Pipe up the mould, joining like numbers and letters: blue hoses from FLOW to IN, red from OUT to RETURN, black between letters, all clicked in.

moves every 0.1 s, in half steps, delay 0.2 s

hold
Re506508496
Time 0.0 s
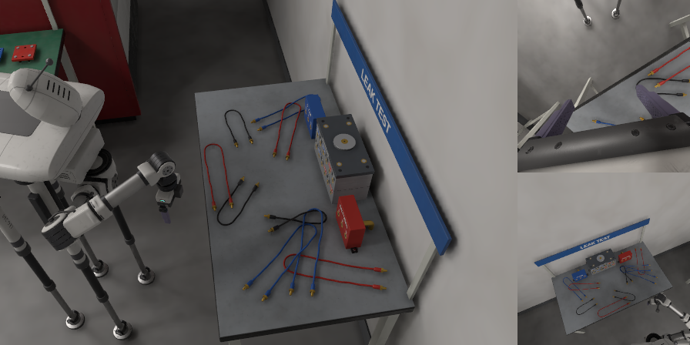C550 R417838497499600500522500598110e343802450

Re517526488
hold
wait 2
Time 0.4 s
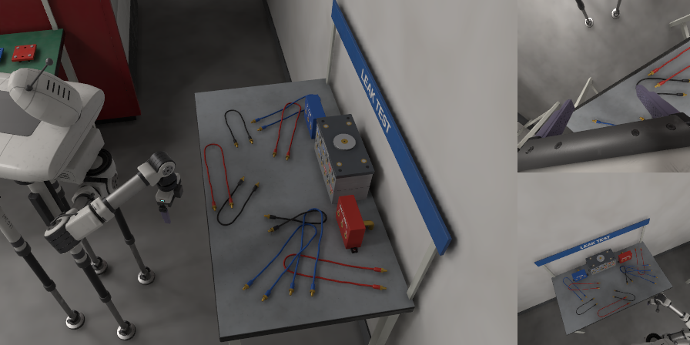C550 R417838497499600500522500598110e345805448

hold
B502503504
B505509512
B509517522
B513525532
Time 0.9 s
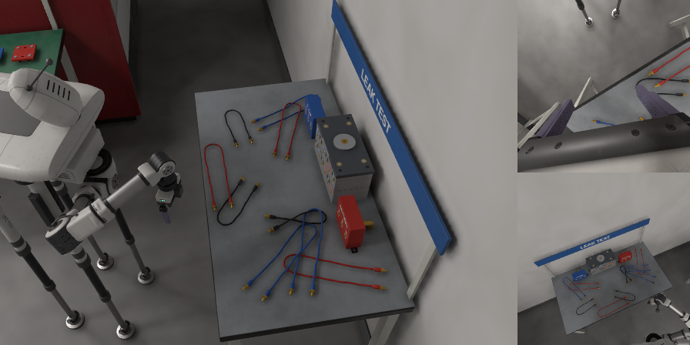C550 R418838499500600500521500598110e348805451

B516531540
B519535545
B520538549
B520540551
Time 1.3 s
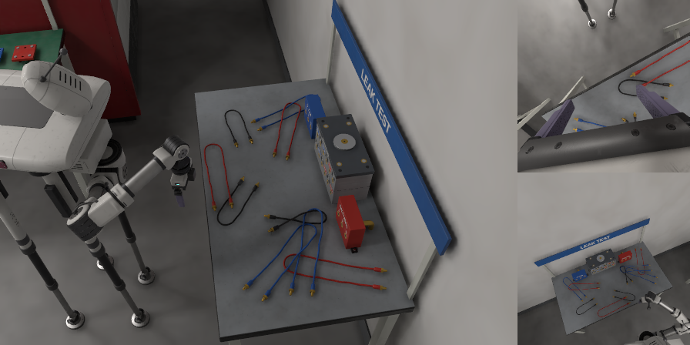C550 R430838523499600500511500599110e367805469

B520539551
B519537548
B517533544
B515528537
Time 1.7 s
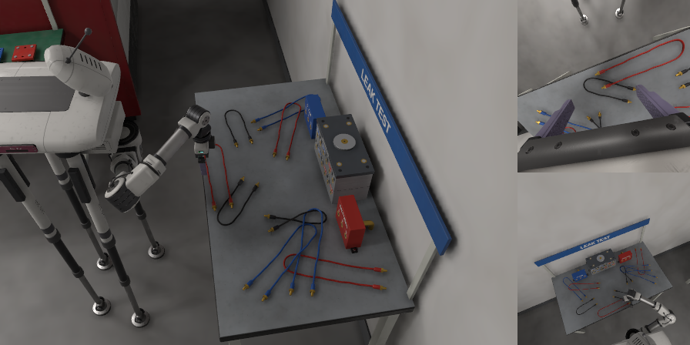C550 R443838560499600500496500600110e390805498

B512522529
B508515519
B504507509
hold
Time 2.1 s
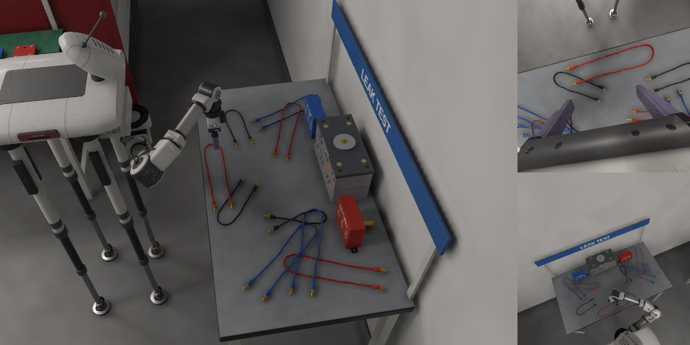C550 R449838588499600500485500599110e401805516

hold
hold
hold
R502508496500512504496
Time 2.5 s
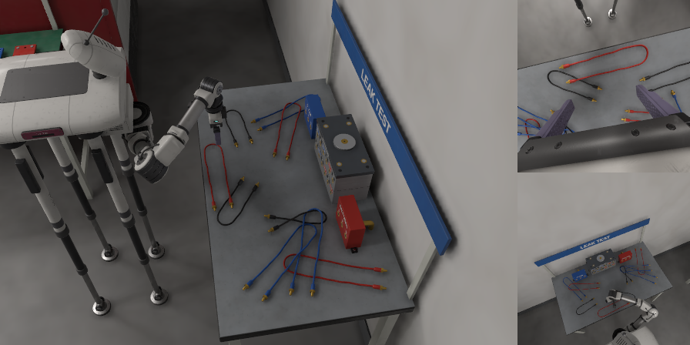C550 R449838588499600500484500599110e401805517

R503518488498524508490
R505526485499536511500
R506532483500544513488
R507534481502548514500e486494497
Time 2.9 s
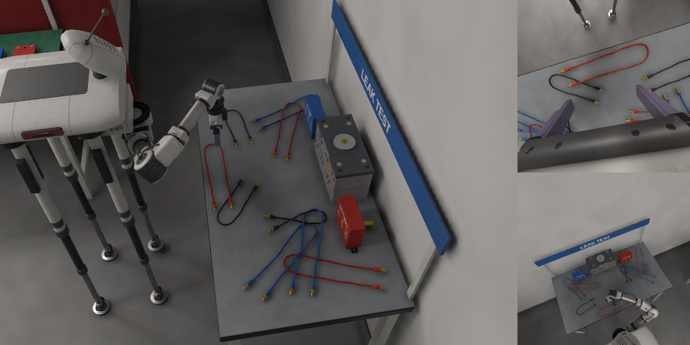C550 R450840587495600500496500600100e400804517

R507534481504548515493e484496497
R507534481506550514500
R508534484506550514494
R509534482507548512500
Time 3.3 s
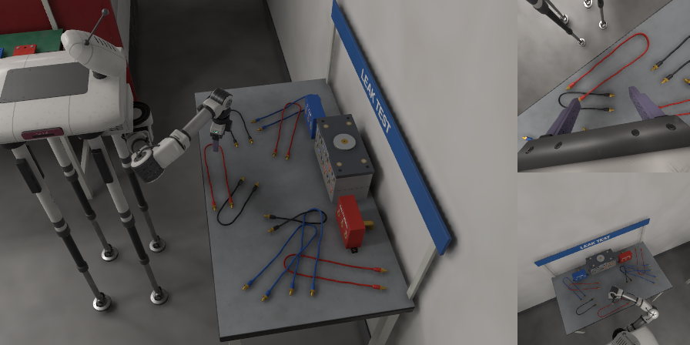C550 R451848583485599505532500595085e397804516

R510534485508548511493
R510532485510548512500e478508490
R511532483510548512493
R512534484511548510500
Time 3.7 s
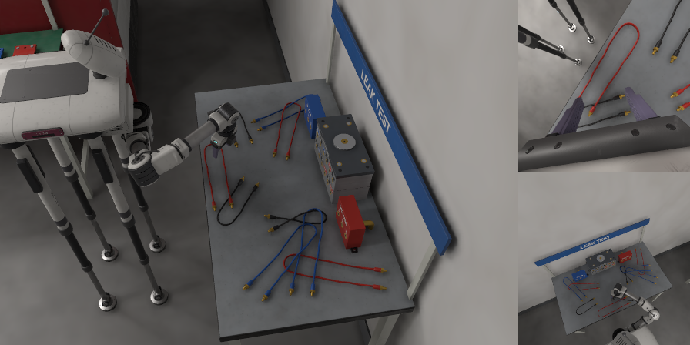C550 R453855580479596518565500576072e394806513

R511534486512548508493
R511534486514550507500
R514532485515550505493
R515532483513548504500e460522485
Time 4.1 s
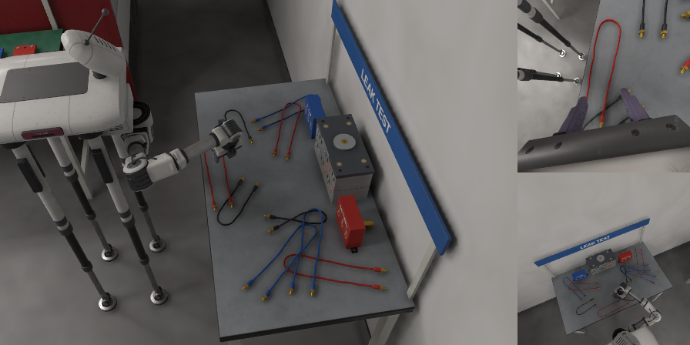C550 R456863576481592533588500548058e388811510

R515534483514548503493e457518488
R514534485515548501500
R517532484515548501494
R518532482516548499500
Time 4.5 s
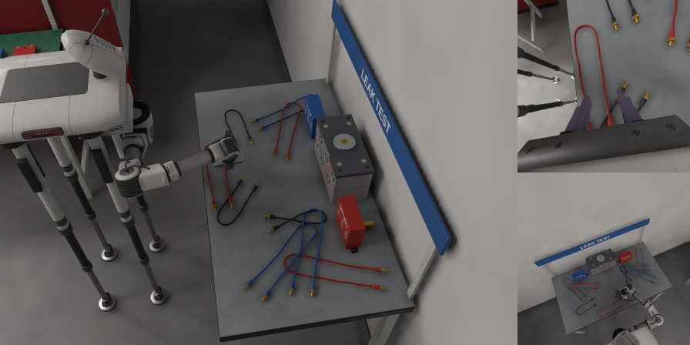C550 R459870573494587548599500512044e379816507

R518532482515548496493
R519530480513548495500
R516528481513544495500
R512522484511534496500e464506500
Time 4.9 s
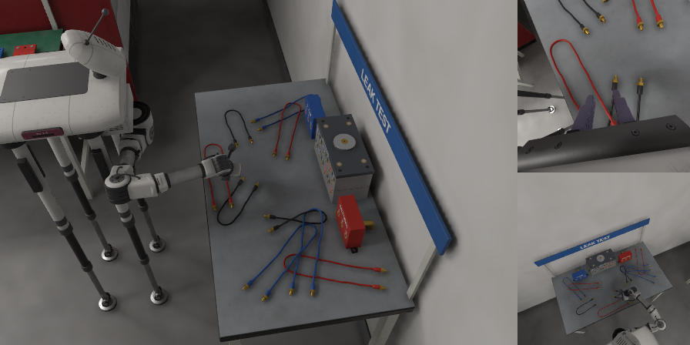C550 R463878569517580557596500472031e368822505

R509516491506524496500
R504508495503512499500
R501502498500504500497
hold
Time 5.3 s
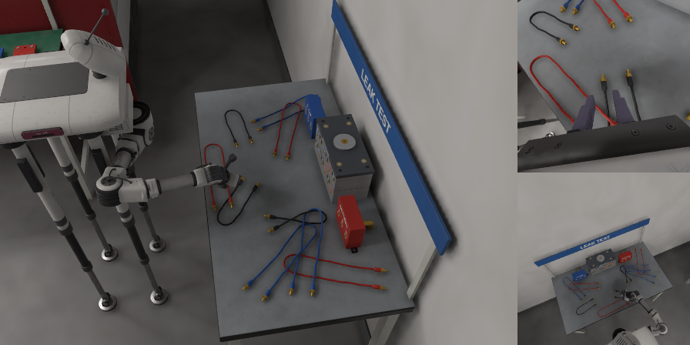C550 R465881566529577557589500454031e363823506

R500500500
hold
hold
hold
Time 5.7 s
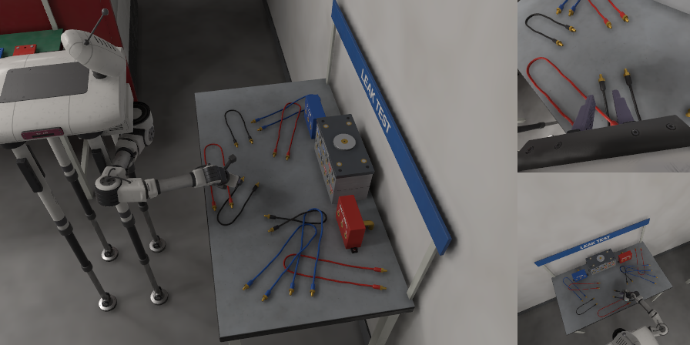C550 R466881566530577557589500454028e363822506

hold
R500524509
R501546516501498498500
R502550519
R502542514502498501500
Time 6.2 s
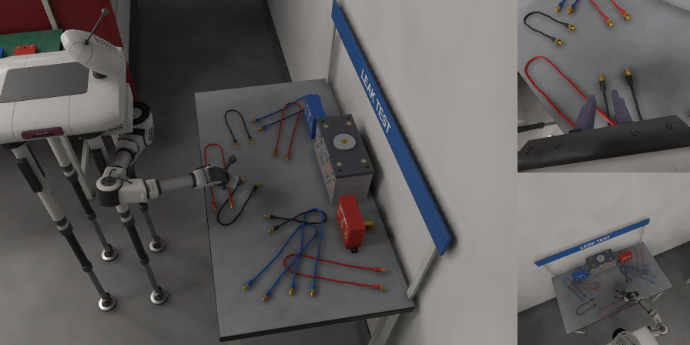C550 R466888569530576557589500455028e364824505

R503524508
R501508503500500500500
hold
hold
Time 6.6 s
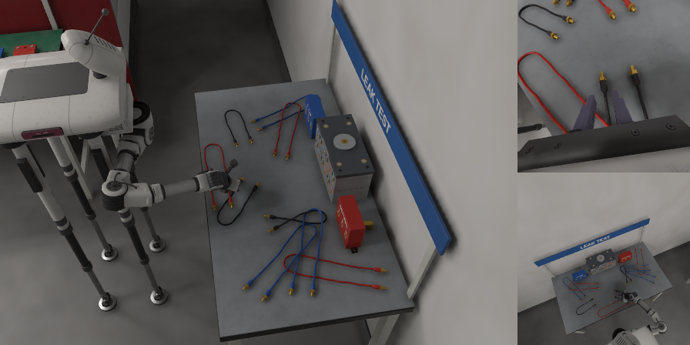C550 R466892570529576558589500455028e366827505

hold
hold
R501500498
hold
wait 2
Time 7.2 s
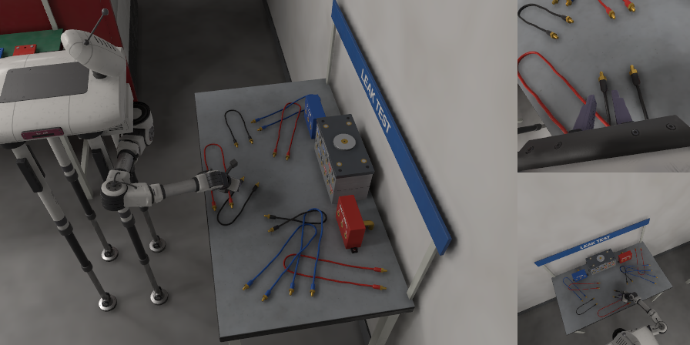C550 R466892570529576558589500455028e366827505

R507510512
R514520527
R518528536498498499500
R518530536
R514530527500498500500
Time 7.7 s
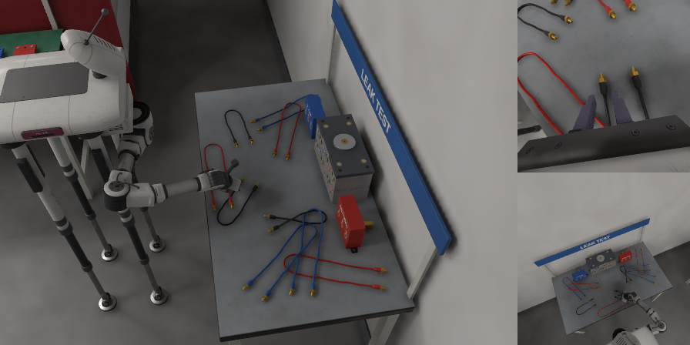C550 R468895574529576558589500455028e372828504

R507524517
R504514506
hold
hold
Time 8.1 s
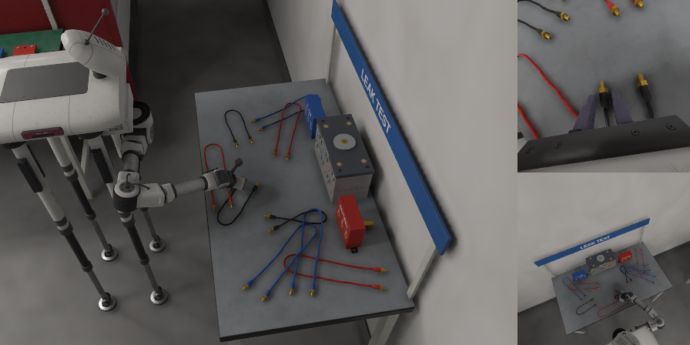C550 R470901579528576558590500456028e377829504

hold
hold
R500504500
R500506500
R500508500
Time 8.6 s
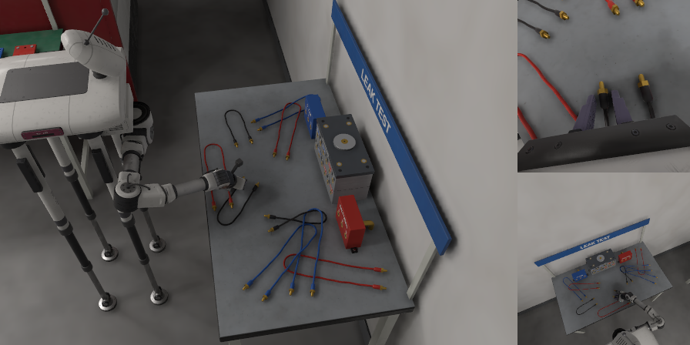C550 R470901579528577558590500456028e377830504

R500508500
R500500500
hold
hold
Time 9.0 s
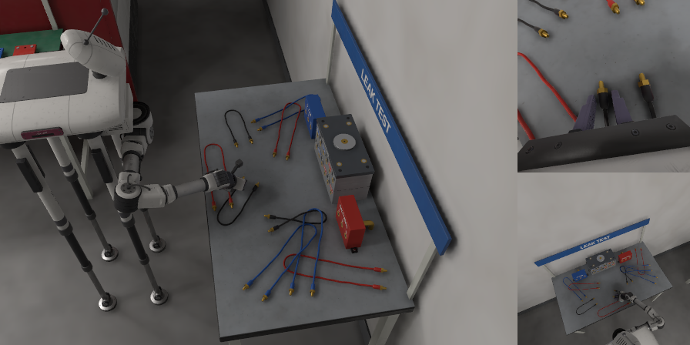C550 R470902579528576558590500456028e377830504

hold
hold
hold
R500500500500500500472
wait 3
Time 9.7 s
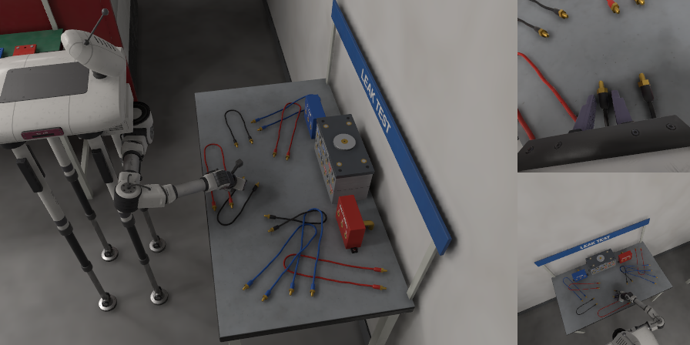C550 R470902579528577558590500456028e377830504

hold
hold
hold
Re496514498
R498500499e488534497
